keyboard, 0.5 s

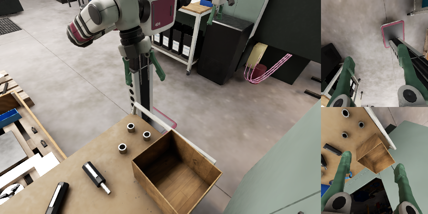R -37 344 447, 26 95 -19, 95 -28 -12, 100. L 339 385 1087, 0 100 0, -68 0 -74, 100. Camera 1608, 3 73 68, 100 -4 0

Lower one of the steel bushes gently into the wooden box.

R> a33 f66 s60 i6 e16 j6 x38
